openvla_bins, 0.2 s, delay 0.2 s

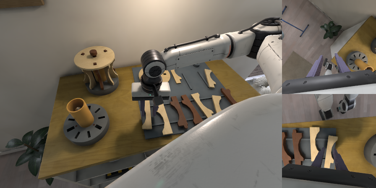R 33 81 560, 0 64 77, -100 2 -2, 37. L -483 81 296, 0 64 77, 47 -68 57, 50. Base. Head -32 50. Camera 528, 0 -64 -77

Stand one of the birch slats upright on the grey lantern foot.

128 130 131 128 128 128 74 128 128 128 128 128 128 101 128 128 128 128 128
